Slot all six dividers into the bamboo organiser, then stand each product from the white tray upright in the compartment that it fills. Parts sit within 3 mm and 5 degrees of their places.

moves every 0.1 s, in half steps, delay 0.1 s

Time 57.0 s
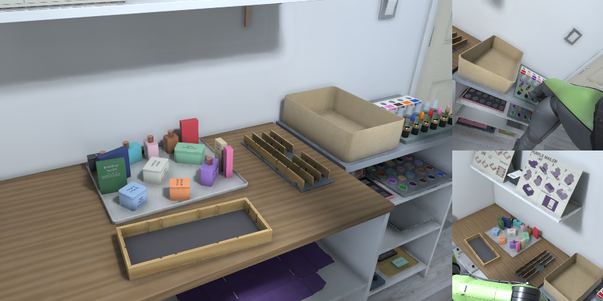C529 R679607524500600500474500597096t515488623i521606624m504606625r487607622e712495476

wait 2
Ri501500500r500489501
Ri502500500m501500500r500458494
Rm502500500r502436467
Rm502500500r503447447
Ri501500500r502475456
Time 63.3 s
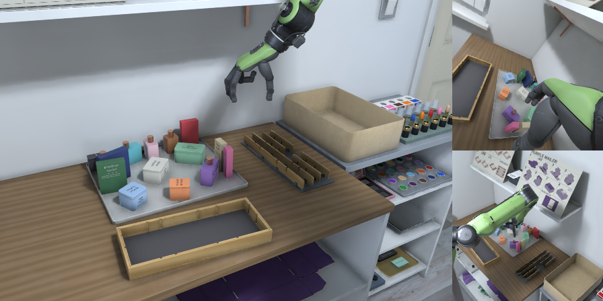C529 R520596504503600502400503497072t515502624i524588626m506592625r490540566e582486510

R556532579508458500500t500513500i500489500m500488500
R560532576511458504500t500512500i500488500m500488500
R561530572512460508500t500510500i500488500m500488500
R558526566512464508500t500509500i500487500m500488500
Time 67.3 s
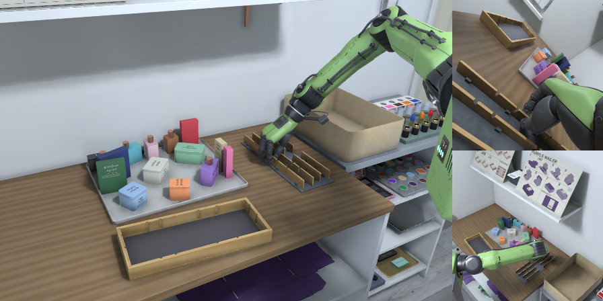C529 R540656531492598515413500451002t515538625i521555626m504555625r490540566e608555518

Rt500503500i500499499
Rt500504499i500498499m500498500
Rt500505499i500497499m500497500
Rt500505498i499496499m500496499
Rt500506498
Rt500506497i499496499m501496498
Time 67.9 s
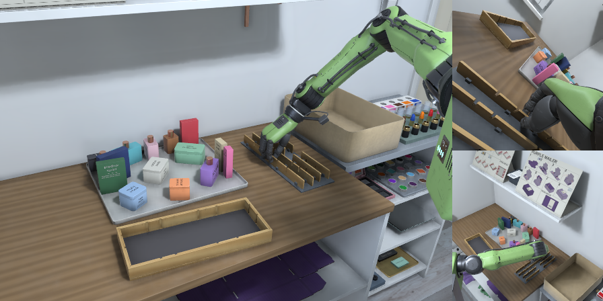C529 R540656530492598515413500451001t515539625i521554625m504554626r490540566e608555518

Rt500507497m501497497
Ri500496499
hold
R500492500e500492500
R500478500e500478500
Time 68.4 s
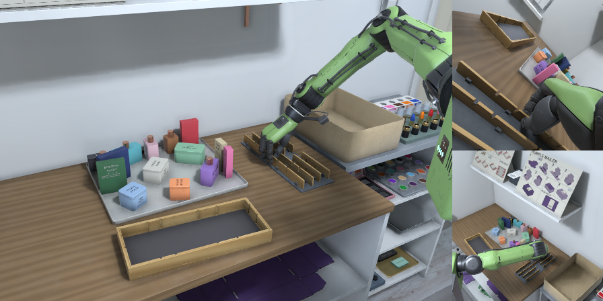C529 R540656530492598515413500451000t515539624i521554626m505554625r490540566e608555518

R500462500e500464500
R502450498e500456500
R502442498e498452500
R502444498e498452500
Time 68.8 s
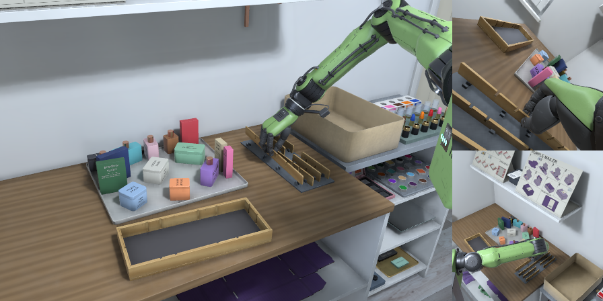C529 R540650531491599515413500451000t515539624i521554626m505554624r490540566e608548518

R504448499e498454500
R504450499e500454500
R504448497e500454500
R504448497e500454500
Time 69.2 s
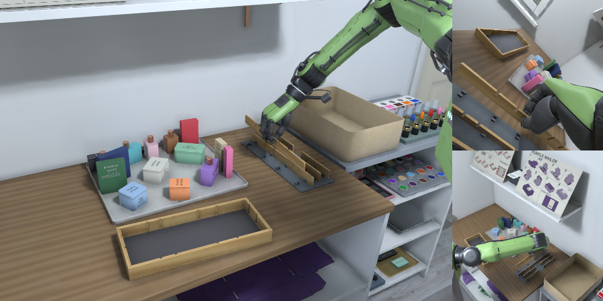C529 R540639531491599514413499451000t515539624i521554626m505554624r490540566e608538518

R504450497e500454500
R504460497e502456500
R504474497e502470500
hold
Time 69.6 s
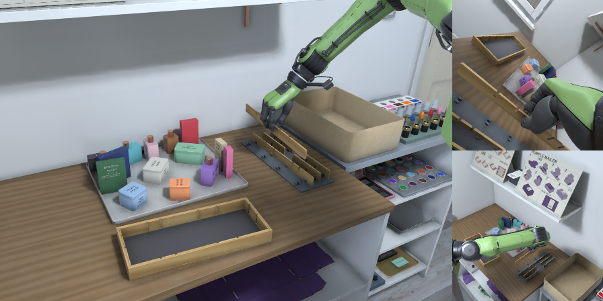C529 R540629531491599515413500451000t515539624i521554626m505554624r490540566e608528518

hold
hold
hold
hold
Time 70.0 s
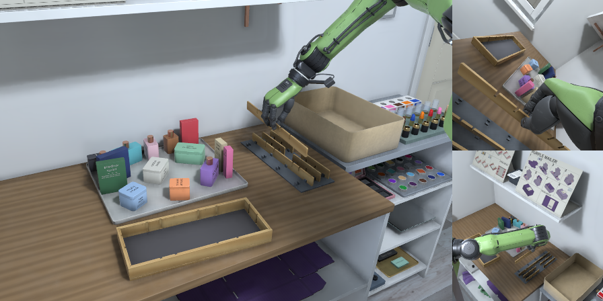C529 R540628531492598515413500451000t515539624i521554626m505554624r490540566e608526518

B500500502
B500500510
B501500524
B501500538
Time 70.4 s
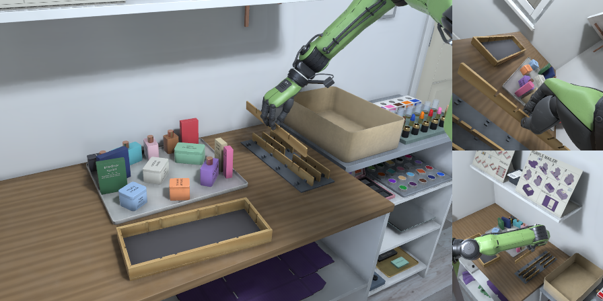C529 R539628530491598515413500451000t515539624i521554626m505554624r490540566e607526518

R495500497 B501500550
B502500560
R499498496 B502500569
B502500574
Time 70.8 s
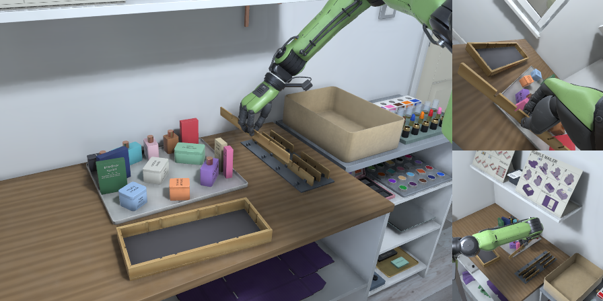C529 R520628517489598514421500439000t515539624i521554626m505554624r490540566e588526515

B502500577
R500498498 B502500577
B502500574
B502500569
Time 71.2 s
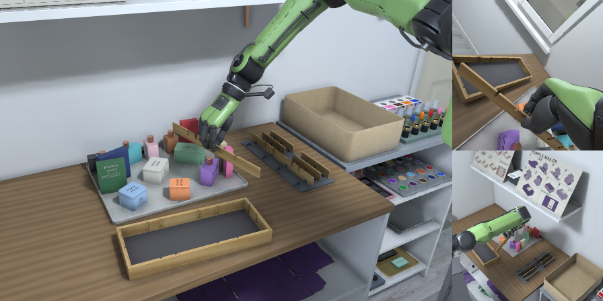C529 R493628491487598511436500423000t515539624i521554626m505554624r490540566e560526504

B502500561
B502500551
R502500502 B501500539
B501500526
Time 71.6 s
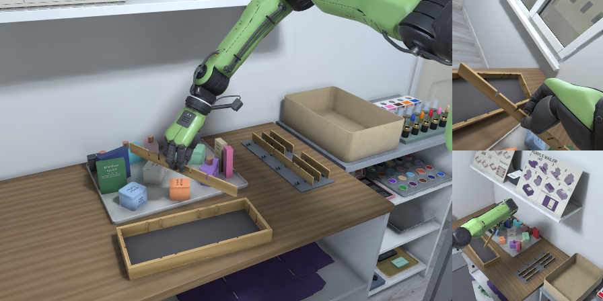C529 R475628465485598509451500413000t515539624i521554626m505554624r490540566e539526491

R503500504 B500500512
hold
R501500504
hold
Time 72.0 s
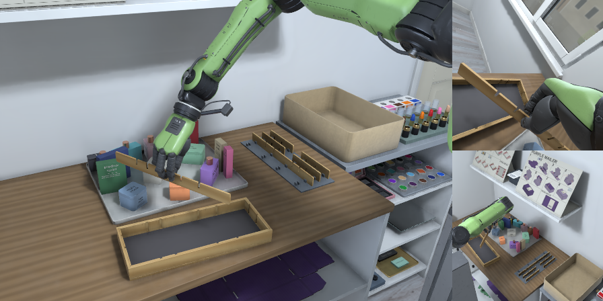C529 R472628458484598508456500410000t515539624i521554626m505554624r490540566e534526487

hold
hold
R503496495500492500500
R509492492500480498500
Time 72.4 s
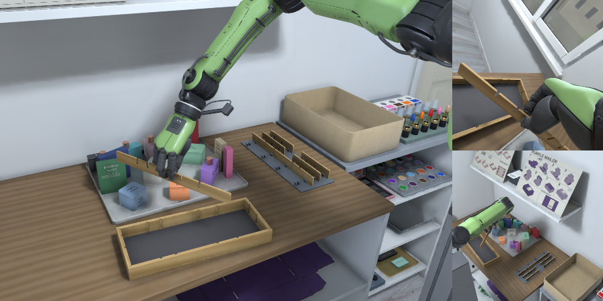C529 R472628459484598508455500410000t515539624i521554626m505554624r490540566e535526487

R514488489498466498500
R519484484498456498500
R523482481497450496500
R525480483497448496500
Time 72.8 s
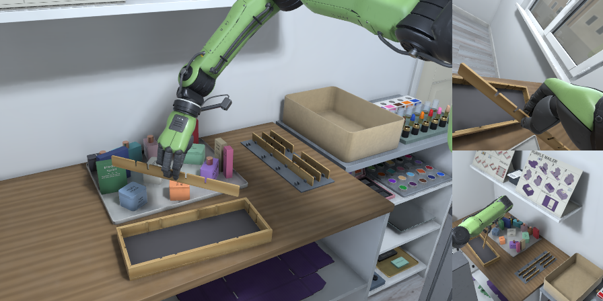C529 R475626457484599503476499403000t515539624i521554626m505554624r490540566e533525486

R525480483497446496500
R526480485497446496500
R524480485497450496500
R520484488497456496500
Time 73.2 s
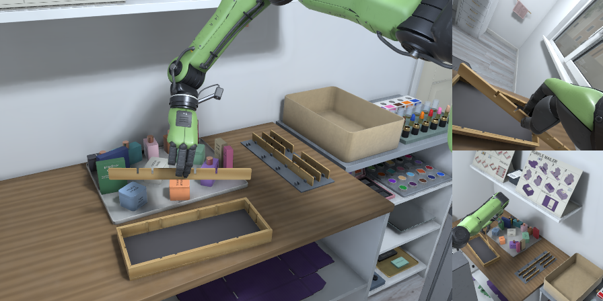C529 R480622453486599495515497401000t515539624i521554626m505554624r490540566e527521480

R516488489497466496500
R511490492497476496500
R506494497500488498500
hold
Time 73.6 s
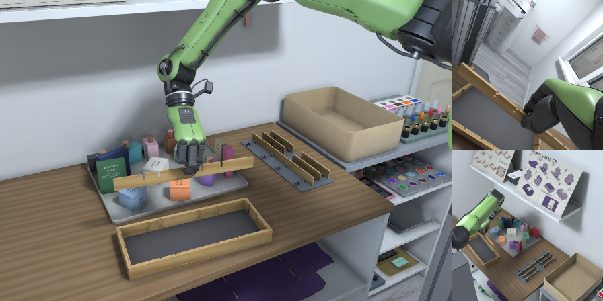C529 R484619450491599490540495409000t515539624i521554626m505554624r490540566e522519475

hold
hold
R500502498
R500514498e500514500
R500530500e500530500
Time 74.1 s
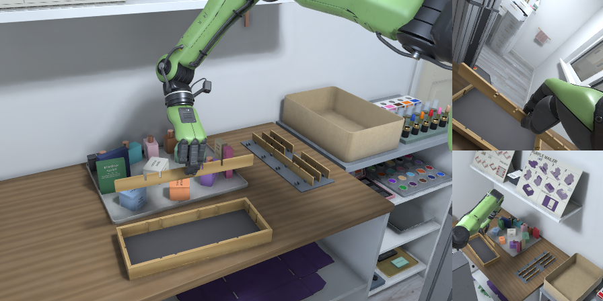C529 R484619450491599490542495409000t515539624i521554626m505554624r490540566e522519475

R500544500e500542500
R498554500e500546500
R500556500e500548500
R500550498e500546500
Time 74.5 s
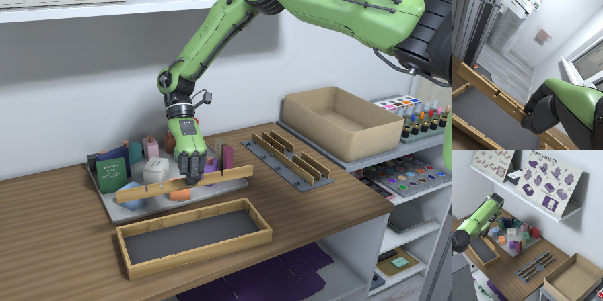C529 R484628451491599491542495409000t515539624i521554626m505554624r490540566e522527475

R498548498e500544500
R498548498e500544500
R498548500e500546500
R498548500e500546500
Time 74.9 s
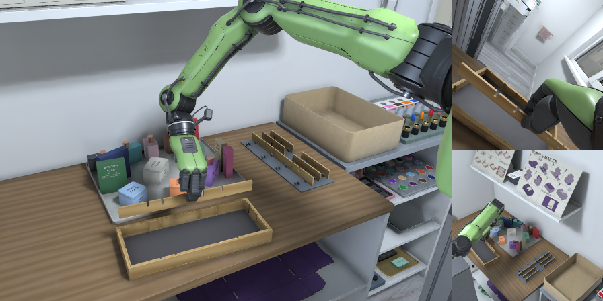C529 R484638450490599491541496409000t515539624i521554626m505554624r490540566e522538475

R498542500e500544500
R498530498e500538500
R498514498e500520500
hold
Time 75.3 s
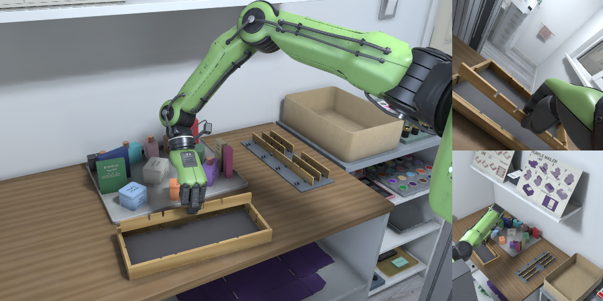C529 R484647451491599490542495409000t515539624i521554626m505554624r490540566e522547475

hold
hold
hold
hold
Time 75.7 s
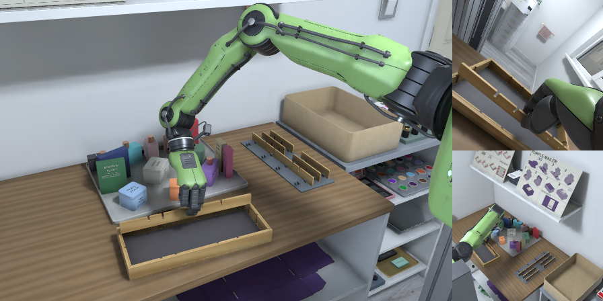C529 R484647450491599490542495409000t515539624i521554626m505554624r490540566e522547475

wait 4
R500498500500498500500
R500496502500496500500
R500496502500498500500
R500498500500502500500
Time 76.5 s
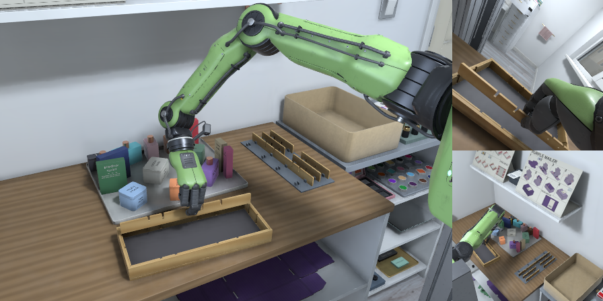C529 R484647451491599490543495410000t515539624i521554626m505554624r490540566e522547474

hold
hold
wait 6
R500506500e500508500
R500516500e500518500
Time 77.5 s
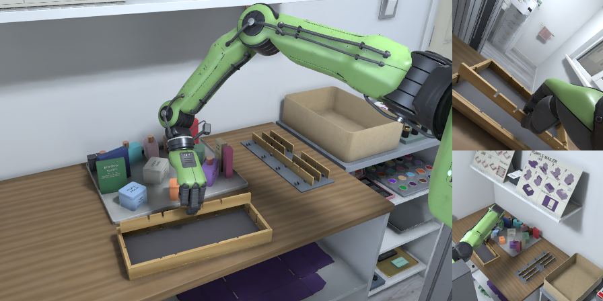C529 R484647451491599490542494409000t515539624i521554626m505554624r490540566e522547475

R500522500e500522500
Re500514500
hold
hold
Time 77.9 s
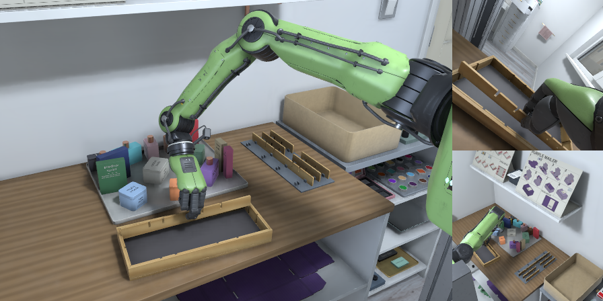C529 R484650451491599490542494409000t515539624i521554626m505554624r490540566e522551475

hold
hold
R500502500
R502508500e500510500
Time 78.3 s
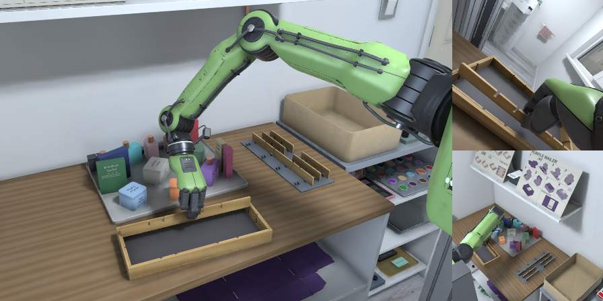C529 R484650451491599490542495409000t515539624i521554626m505554624r490540566e522551474

R502522498e500524500
R500532500e500536500
R498532500e500534500
R500518500e500522500
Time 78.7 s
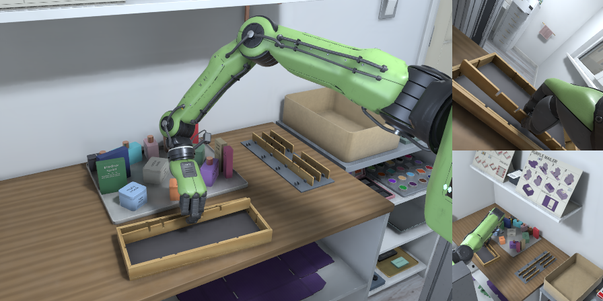C529 R484654451491599490542495409000t514539624i521554626m505554624r490540566e522555475

Re500506500
hold
hold
hold
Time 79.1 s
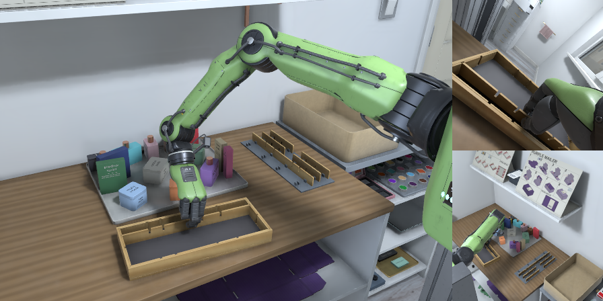C529 R484657451491599490542495409000t514539624i521554626m505554624r490540566e522557475

Rt499494500i500507501m500508500
Rt499491499
Rt499488499i499507500m501508499
Rt499492500i500504500m500504500
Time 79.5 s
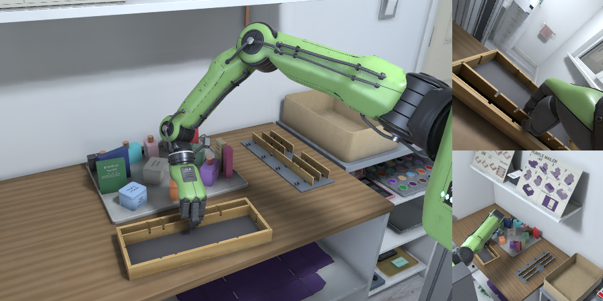C529 R484657451491599490542494409008t514536623i521558626m505559624r490540566e522557475

Rt500492502i500500499m500500501
Rt500495503i500498500m500498501
Ri500498500m500498500
R498502502
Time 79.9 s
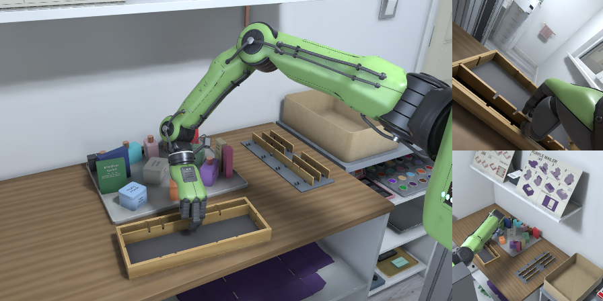C529 R484656450491599490542495409015t513531623i520561626m505562625r490540566e522557474

hold
Rt501497501
hold
Rt501497501
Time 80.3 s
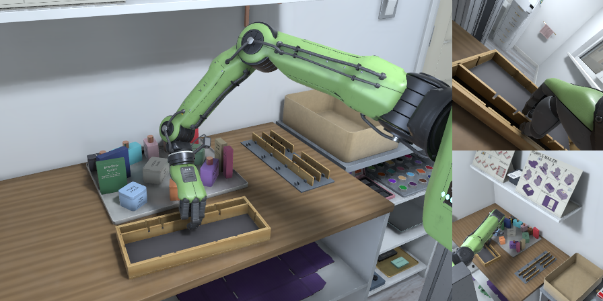C529 R484657451491599490542495409016t513529625i520560626m505561624r490540566e522557474

hold
hold
hold
hold
hold
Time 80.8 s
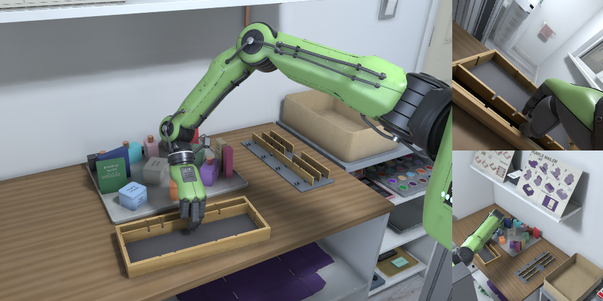C529 R484657451491599490542495409017t513528625i520560626m505561624r490540566e522557474

hold
Rt500498501
R502494500t500497501
R502484500t500496501e500486502
R502470500e500472502
R502458500m500500501e500460500
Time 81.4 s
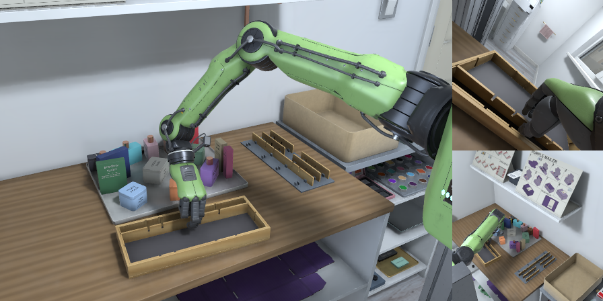C529 R484655451491599490542495409020t513525626i520560626m505561624r490540566e522556474

R502448500i501501500m499500501e500454500
R502440500e500452500
R502442500e500452500
R502446500e500454500
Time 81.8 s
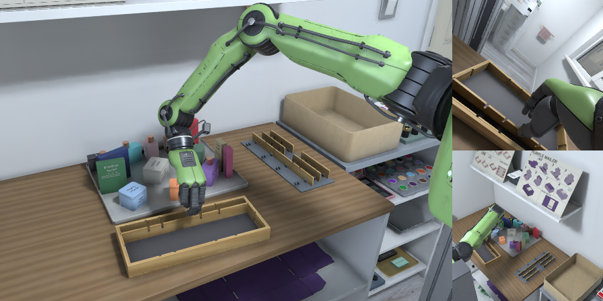C529 R483645451492599489542494410022t513524627i521560626m504561625r490540566e522546475

R504452499i500500499e500454500
R504450499e500454500
R504452499e500456500
R502454500e500456500
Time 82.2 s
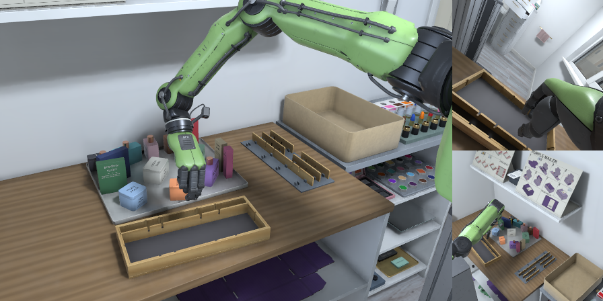C529 R483634451492599489542493410022t513524627i521560625m504561625r490540566e522536475

R504454499e500456500
R504452499e500454500
R504450499e500454500
R502450500e500454500
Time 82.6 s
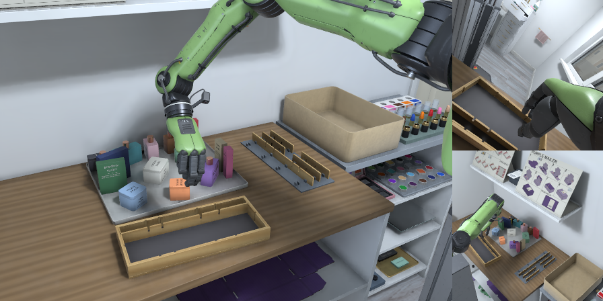C529 R483625451492599489542493410022t513524627i521560625m504561625r490540566e522526475

R502452500e500454500
R502458500e500456500
R504468499e500462500
R502482500
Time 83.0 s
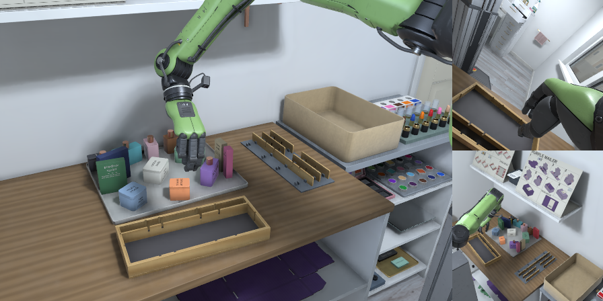C529 R483615451492599489542494410022t513524627i521560625m504561625r490540566e522516474

hold
hold
hold
R500498500
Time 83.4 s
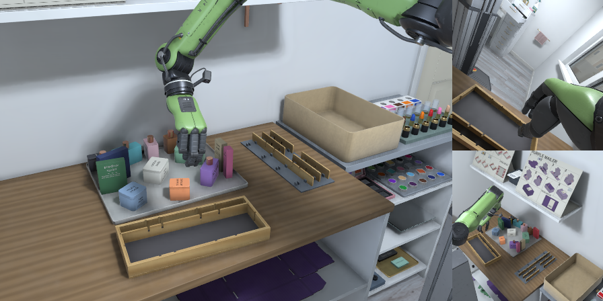C529 R484613451491599490542494409022t513524627i521560625m504561625r490540566e522513475

hold
R504502507500502500500t502510497i502499500m502499500
R509510525500510498500
R520522549499518494500t502508498
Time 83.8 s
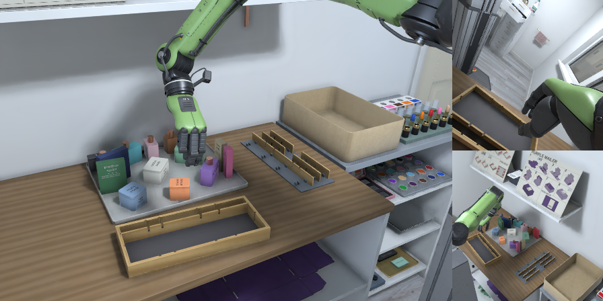C529 R484613452491599490541494409017t514528626i522560625m505560625r490540566e522514475

R535534575498528492500
R545542593498534492500
R553544604499536494500
R557542605501538494500
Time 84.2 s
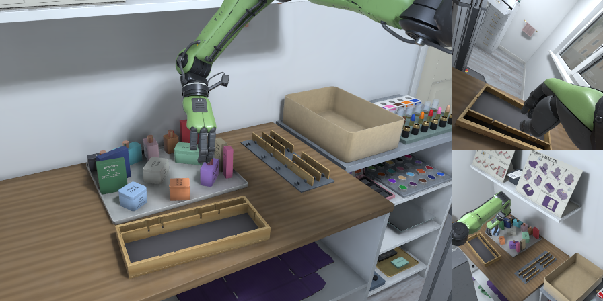C529 R491621468495599490521491403011t515533624i523559625m506560625r490540566e530521483

R563540602501540494500
R566540599503540493500
R570538598503542495500
R574538596503544495500
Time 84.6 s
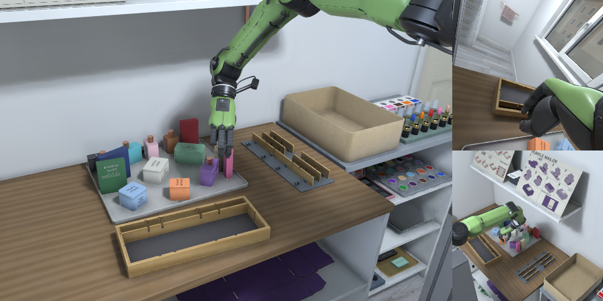C529 R505629490496600492491491401011t515533624i523559625m506560625r490540566e544530493

R577538593503546495500
R579538591505548495500
R580538588505552495500
R582538586505554495500
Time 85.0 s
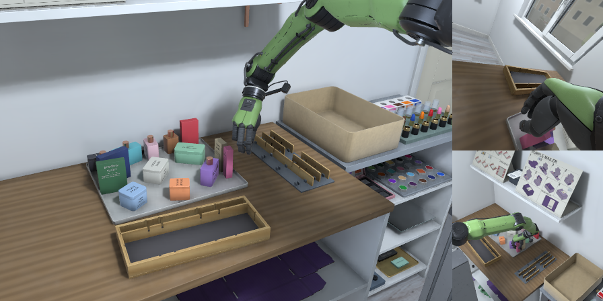C529 R521638510497600495457494410011t515533624i523559625m506560625r490540566e561539499

R584538583506556497500
R579536578504556497500
R575536569504552497500
R562532555504544497500
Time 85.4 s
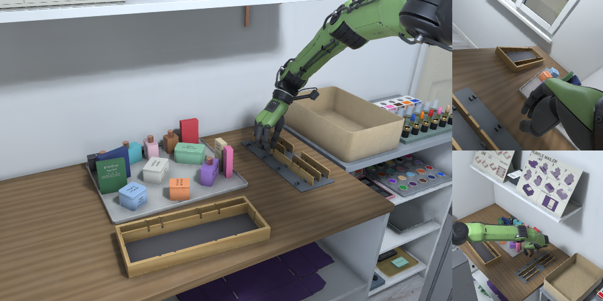C529 R538645528499600498425498434011t515533624i523559625m506560625r490540566e576549500

R546522538504532497500
R527512523502520498500
R512506510
R502502502502502500500
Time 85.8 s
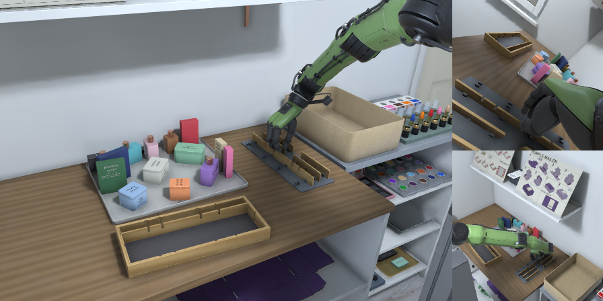C529 R547650535500600499413500451011t515533624i523559625m506560625r490540566e583556498

hold
hold
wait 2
R500508498e500508500
R500522498e500522500
